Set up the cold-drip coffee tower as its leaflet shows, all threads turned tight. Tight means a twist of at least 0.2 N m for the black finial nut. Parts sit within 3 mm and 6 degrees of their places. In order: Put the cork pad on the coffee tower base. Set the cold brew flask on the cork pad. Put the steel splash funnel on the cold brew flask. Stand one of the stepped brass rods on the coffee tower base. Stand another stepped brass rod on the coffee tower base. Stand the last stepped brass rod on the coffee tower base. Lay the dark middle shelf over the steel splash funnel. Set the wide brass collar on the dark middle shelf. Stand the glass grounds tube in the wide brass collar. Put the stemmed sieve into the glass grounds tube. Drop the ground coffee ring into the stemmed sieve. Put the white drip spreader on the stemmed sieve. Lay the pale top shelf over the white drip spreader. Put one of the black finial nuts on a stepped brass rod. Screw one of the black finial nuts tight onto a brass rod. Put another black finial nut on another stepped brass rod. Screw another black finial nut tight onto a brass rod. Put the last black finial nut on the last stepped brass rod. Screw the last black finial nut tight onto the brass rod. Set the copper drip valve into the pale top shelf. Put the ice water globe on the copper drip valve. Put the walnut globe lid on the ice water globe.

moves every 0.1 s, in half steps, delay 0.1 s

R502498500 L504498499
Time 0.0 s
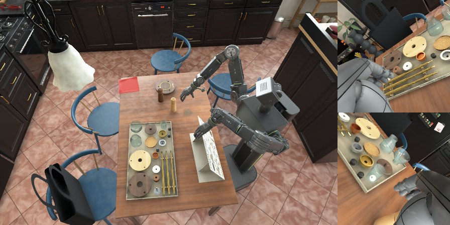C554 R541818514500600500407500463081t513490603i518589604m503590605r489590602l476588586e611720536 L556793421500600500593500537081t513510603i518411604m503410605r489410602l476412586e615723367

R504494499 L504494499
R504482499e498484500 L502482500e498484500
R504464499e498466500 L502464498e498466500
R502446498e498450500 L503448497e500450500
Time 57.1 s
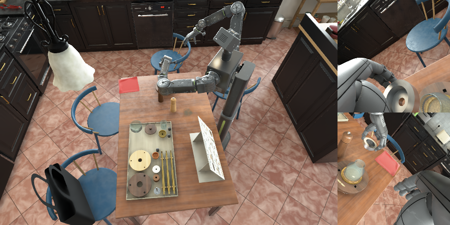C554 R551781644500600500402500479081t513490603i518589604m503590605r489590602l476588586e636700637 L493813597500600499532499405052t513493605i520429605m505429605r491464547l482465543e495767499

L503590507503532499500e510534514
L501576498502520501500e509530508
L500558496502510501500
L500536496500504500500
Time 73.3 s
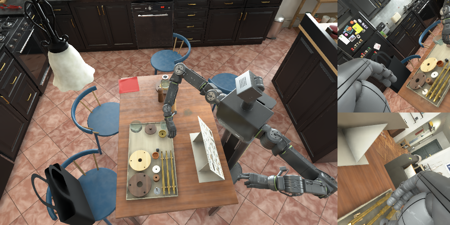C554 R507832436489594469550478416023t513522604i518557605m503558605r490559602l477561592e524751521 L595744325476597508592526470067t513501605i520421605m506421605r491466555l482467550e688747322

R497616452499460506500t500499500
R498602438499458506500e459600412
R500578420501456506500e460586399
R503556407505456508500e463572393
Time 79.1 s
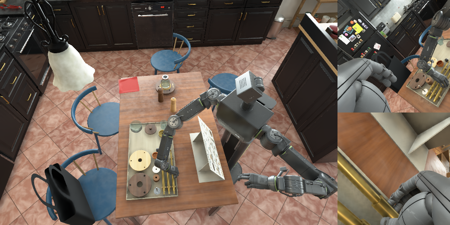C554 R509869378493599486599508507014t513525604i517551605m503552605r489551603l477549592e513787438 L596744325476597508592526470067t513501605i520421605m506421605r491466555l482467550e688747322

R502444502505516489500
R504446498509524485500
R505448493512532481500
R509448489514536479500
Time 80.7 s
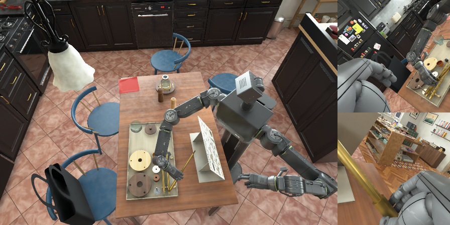C554 R521837365537593508570478432014t513526605i517552605m503552605r489550602l477549592e508778442 L596744325476597508592526470067t513501605i520421605m506421605r491466555l482467550e689747322

R524450476518532474500
R520446478517532472500
R516446480519530470500
R508446483519530470500
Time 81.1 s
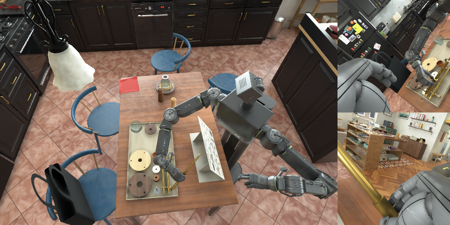C554 R525829360552585509552477418014t513525605i517552605m503552605r489550602l477549592e507776442 L596744325476597508592526470067t513501605i520421605m506421605r491466555l482467550e689747322

R505446487519530470500
R499446490517530470500
R495446494517530470500
R490446499517530470500
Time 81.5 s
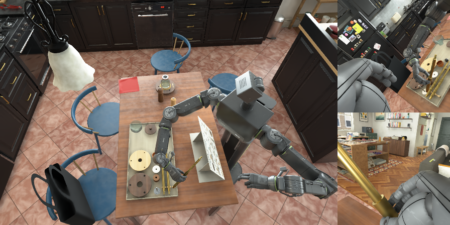C554 R526819357568573507531479407014t513525605i517551605m503552605r489550602l477549592e506774444 L596744325476597508592526470067t513501605i520421605m506421605r491466555l482467550e689747322

R484446502519530470500
R480444506517530470500
R473442509515530468500
R465438515511530467500m500497499
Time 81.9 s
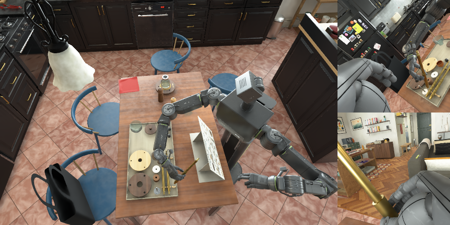C554 R524809357581559500511486402014t513525605i517551605m503552605r489550602l477549592e504771449 L596744325476597508592526470067t513501605i520421605m506421605r491466555l482467550e689747322

R456436520507528465500
R448432527504528463500
R443432532502528464500
R439430534500530464500
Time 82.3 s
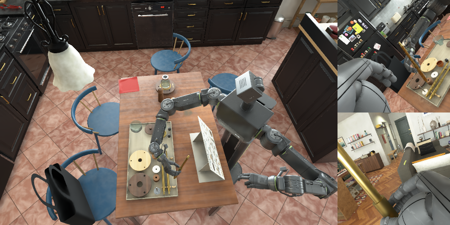C554 R516798360590541487491490401014t513526605i517551605m503552605r489550602l477549592e502769456 L596744325476597508592526470067t513501605i520421605m506421605r491466555l482467550e689747322

R439430534499532466500
R443434532499530470500
R450440527499526474500
R462452522498522478500
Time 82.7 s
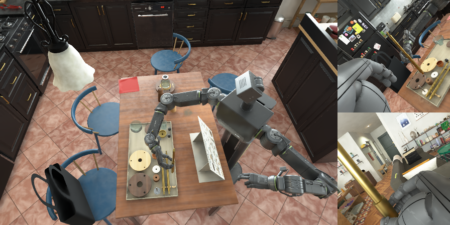C554 R506785365593523470471493405014t513526605i517551605m503552605r489550602l477549592e501768467 L596744325476597508592526470067t513501605i520421605m506421605r491466555l482467550e689747322

R471464517498516482500
R483478512499510490500
hold
hold
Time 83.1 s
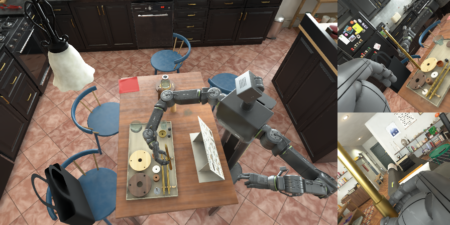C554 R501780367591514462462496408014t513526605i517551605m503552605r489550602l477549592e501766472 L596744325476597508592526470067t513501605i520421605m506421605r491466555l482467550e688747322

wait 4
R504498502
hold
hold
hold
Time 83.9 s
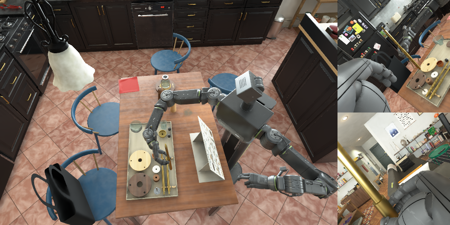C554 R501779367591514461461496408014t513526605i517551605m503552605r489550602l477549592e501766473 L596744325476597508592526470067t513501605i520421605m506421605r491466555l482467550e688747322

B500499499
Rt499517494i500489496r500498500 B498494492
B495483478
B490471463
B486461449
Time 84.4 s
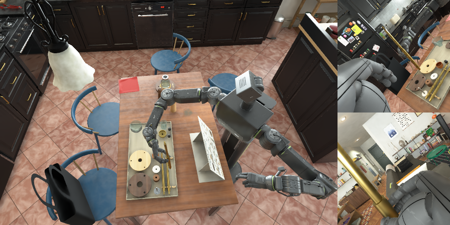C554 R499779372590515459459496409014t512526604i518551605m503552605r489551603l477549592e501766479 L592744327475596510591526467067t513501605i520421605m506421605r491466555l482467550e684747323

Rt501517494i499490496r501495498 B483454439
B481448432
B480446429
Rm501497499r501497499 B481447430
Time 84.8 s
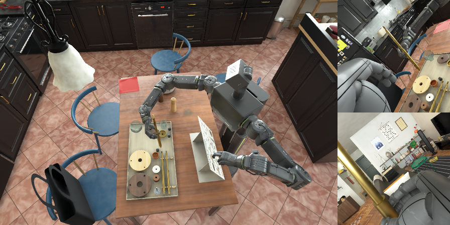C554 R481780416581514444444496418014t512526604i517551605m503552605r489550603l477549592e503766519 L565744356478597513584526452067t513501605i520421605m506421605r491466555l482467550e656747334

B482451434
B484457442
B488465454
B492476469
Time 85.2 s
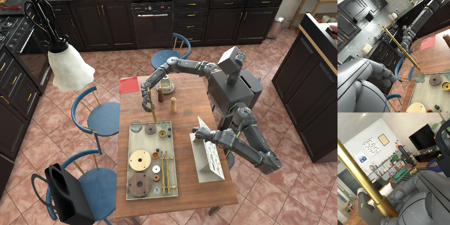C554 R473779466569514429429496430014t512526604i517551605m504552605r490550603l477549592e514766562 L543743391481597517573525436067t513501605i520421605m506421605r491466555l482467550e628747351

B496488484
B500493491
B503487483
B504475468
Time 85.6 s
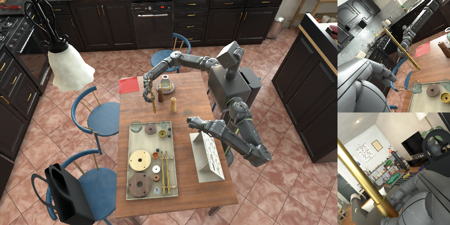C554 R472779482564514425424496435014t512526604i517551605m504552605r490550603l477549592e519766576 L538744402482597518568526432067t513501605i520421605m506421605r491466555l482467550e619747358

B505463454
R495502528 B506453442
Rt502517494r500497499 B506446433
B507443429
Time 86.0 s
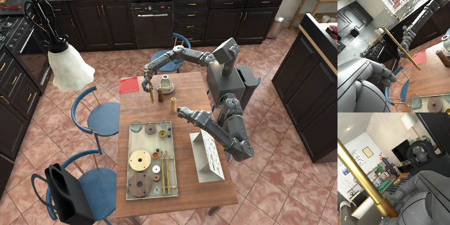C554 R466780513554514417417496445014t512526604i517551605m504553605r490550603l477549592e526766601 L521744426484597521559526424067t513501605i520421605m506421605r491466555l482467550e596747372

B507444429
B506447432
B505452439
B505460450
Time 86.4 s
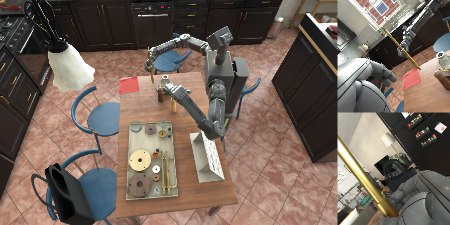C554 R467780567535514408407496464014t512526604i517551605m504553605r489550603l477549592e543766640 L502744470489597523542526413067t513501605i520421605m506421605r491466555l482467550e565747400

B504470463
B503482478
hold
hold
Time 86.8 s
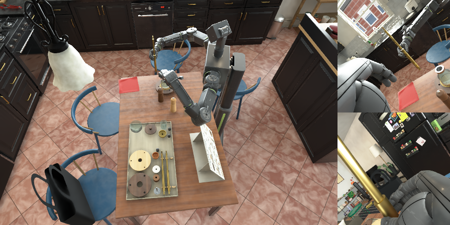C554 R472780597524513404403496475014t512526604i517551605m504553605r489550603l477549592e556766660 L496743497492597524531525408067t513501605i520421605m506421605r491466555l482467550e550747419

hold
hold
hold
hold
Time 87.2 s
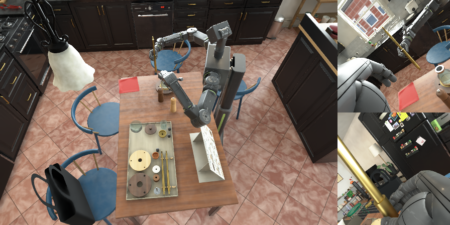C554 R472779594525514404403496475014t512526604i517551605m504553605r489550603l477549592e556766659 L496744494492597525531526409067t513501605i520421605m506421605r491466555l482467550e550747419

hold
hold
hold
hold
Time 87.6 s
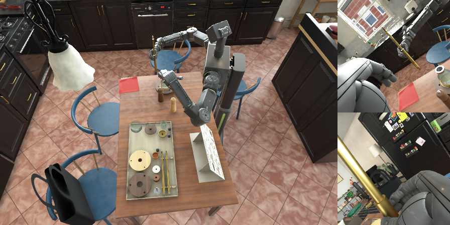C554 R472780596524514404403496475014t512526604i517551605m504553605r489550603l477549592e556766660 L496744495492597524531526409067t513501605i520421605m506421605r491466555l482467550e550747419

hold
hold
R503502502 L503502502
R503512499e497516498 L503514499e497514501
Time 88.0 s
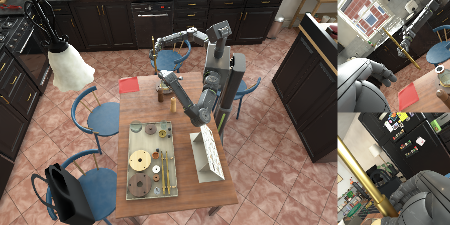C554 R472780596524514404403496475014t512526604i517551605m504553605r489550603l477549592e556766659 L496744495492597524531526409067t513501605i520421605m506421605r491466555l482467550e550747419

R503530499e497532498 L503530499e497532501
R503546499e497548498 L503548499e497548501
R502556501t503517494m500497500e497554498 L502556501e500554500
R502554501e497556498 L502556501e500554500
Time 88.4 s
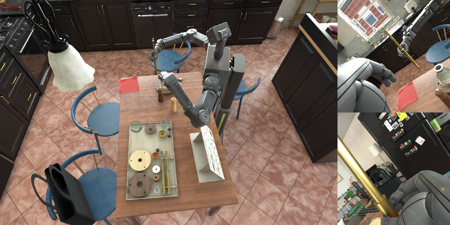C554 R472784596524514404403496475014t512526604i517551605m504553605r489550603l477549592e556771659 L496748495492597524531526409067t513501605i520421605m506421605r491466555l482467550e550752419

R503544499e498550499 L504544500e494552501
R504526500e498534499 L504526500e493536503
hold
hold
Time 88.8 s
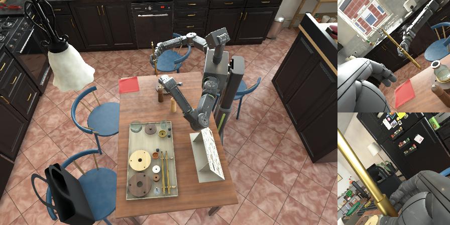C554 R472793596524514404403496475013t514526604i517552605m504552606r489550602l477549592e556779659 L496757495492597524531526409067t513501605i520421605m506421605r491466555l482467550e550760419

R503498499
hold
L503500499
R502500501
R503520502
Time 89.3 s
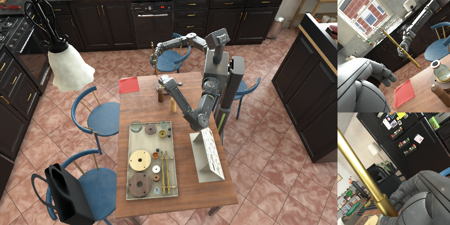C554 R472793596524514404403496475013t514526604i517552605m504552606r489550602l477549592e556780659 L496757495492597524531526409067t513501605i520421605m506421605r491466555l482467550e550761419

R507546504t500516494i500489496
R509580508
R510604511500502500500
R510618514
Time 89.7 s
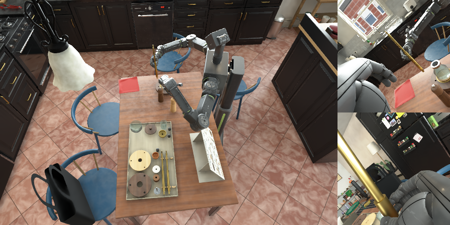C554 R473802597524514404403496475014t513526604i518552605m504552606r489550602l477549592e556783659 L496757495492597524531526409067t513501605i520421605m506421605r491466555l482467550e550761419

R510620511500502500500
R509608508
R507592504500502500500
R506572501
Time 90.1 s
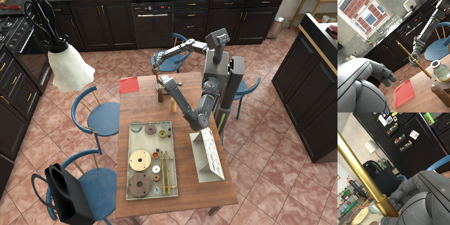C554 R474822598523514404403496476014t513526604i518552605m504552606r489550602l477549592e555793655 L496757495492597524531526409067t513501605i520421605m506421605r491466555l482467550e550761419

R504556500
R503536499
hold
hold
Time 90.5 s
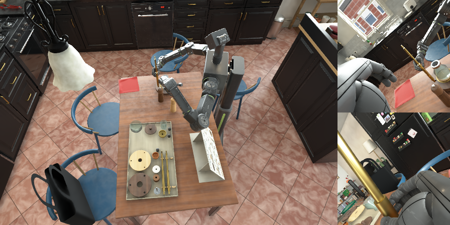C554 R474832598523514404403496476014t513526604i518552605m504552606r489550602l477549592e554798651 L496757495492597524531526409067t513501605i520421605m506421605r491466555l482467550e550761419

hold
hold
R504498500505496503500
R507498500513494506500
R509500501516490508500m500496498
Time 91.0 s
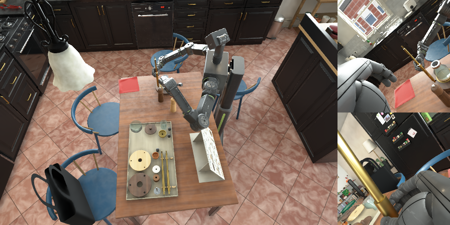C554 R474832598523514404403496476014t513526604i518552605m504552606r489550602l477549592e554798651 L496757495492597524531526409067t513501605i520421605m506421605r491466555l482467550e550761419

R512500500518490509500
R511500502516490508500
R509500501515492507500
R504504500
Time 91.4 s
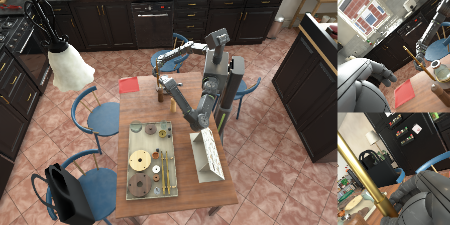C554 R476833598528525407405494470013t513526604i518552605m503552605r489550602l477549592e553796652 L496757495492597524531526409067t513501605i520421605m506421605r491466555l482467550e550761419

R503510499
R503508499
hold
hold
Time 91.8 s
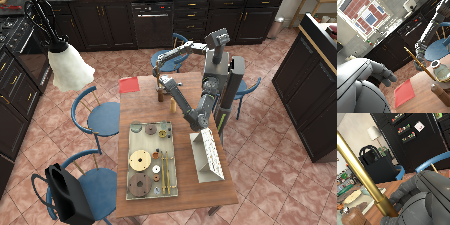C554 R476835599529529409406494468013t513526604i518552605m503552605r489550602l477549592e553796651 L496757495492597524531526409067t513501605i520421605m506421605r491466555l482467550e550761419

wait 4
R504500500
R504504500
R504510500
hold
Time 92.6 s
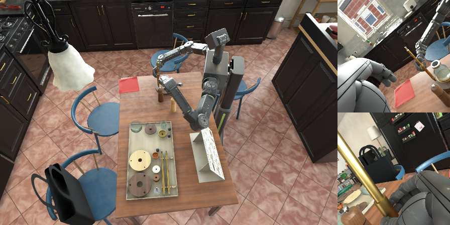C554 R476835599529529409406494468013t513526604i518552605m503552605r489550602l477549592e553796651 L496757495492597524531526409067t513501605i520421605m506421605r491466555l482467550e550761419

hold
hold
hold
R503508499
R503518499
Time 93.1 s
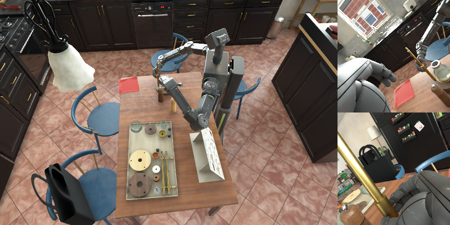C554 R476836599529529409406494468013t513526604i518551605m503552605r489550602l477549592e553796651 L496757495492597524531526409067t513501605i520421605m506421605r491466555l482467550e550761419

R503522499
R502520501
hold
hold
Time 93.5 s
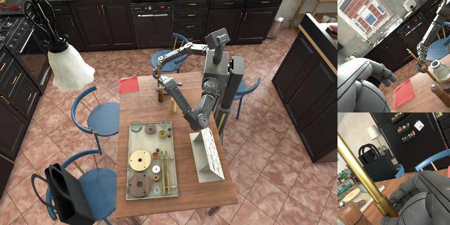C554 R476840598529529409406494468013t513526604i518551605m503552605r489550602l477549592e552798649 L496757495492597524531526409067t513501605i520421605m506421605r491466555l482467550e550761419

R503500499
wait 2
Rt500508497i500494498m500498499r500499500
Rt499500500i500499500m500499500r500500501
Rt500499500i500501500m500501500r500501500l500501500
Rt500499500i500502500m500502500r500502500l500502500
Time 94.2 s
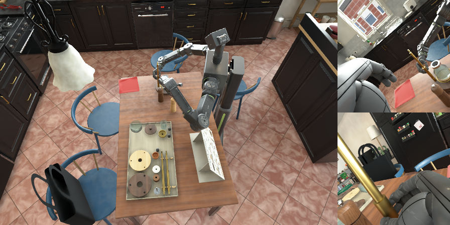C554 R476841598529529409406494468015t513524604i518552605m503552605r489550603l477549592e552799649 L496757495492597524531526409067t513501605i520421605m506421605r491466555l482467550e550761419

Rt500499500i500503500m500503500r500503499l500503500
Rt500498500i500503500m500503500r500503500l500504500
Rt500496500i500505500m500505500r500508500l500509500
Rr500507500l500509500
hold
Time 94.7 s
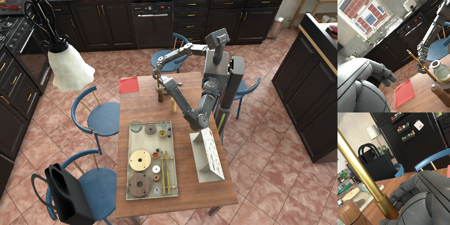C554 R476841598529529409406494468022t513522604i518556605m503556605r489554603l476554592e552799649 L496757495492597524531526409067t513501605i520421605m506421605r491466555l482467550e550761419

hold
hold
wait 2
R496492521
R488484542
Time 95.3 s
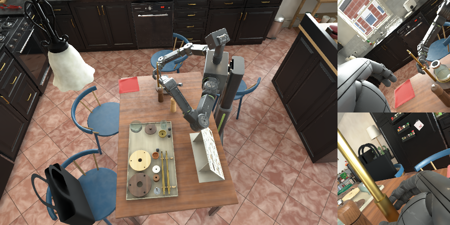C554 R476841598529529409406494468027t513519604i518559605m503559605r489560602l476561592e552799649 L496757495492597524531526409067t513501605i520421605m506421605r491466555l482467550e550761419

R485468552
R488450546
R490420539
R493392531
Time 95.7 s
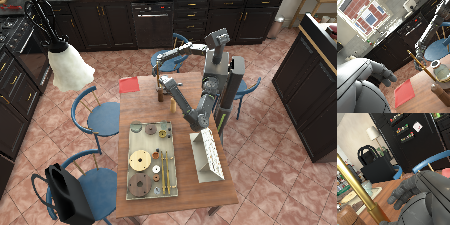C554 R474836606529529409406494468027t513519604i518559605m503559605r489560602l476561592e550796649 L496757495492597524531526409067t513501605i520421605m506421605r491466555l482467550e550761419

R494372525
R497366520
R500364512
R502364504500500500500
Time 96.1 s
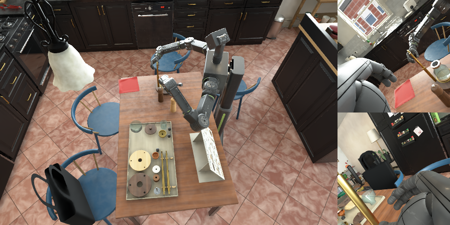C554 R472816611529530409406494468027t513519604i518559605m503559605r489560602l476561592e553786655 L496757495492597524531526409067t513501605i520421605m506421605r491466555l482467550e550761419

R504364493
R506366487
R509374482
R510384480e504444509
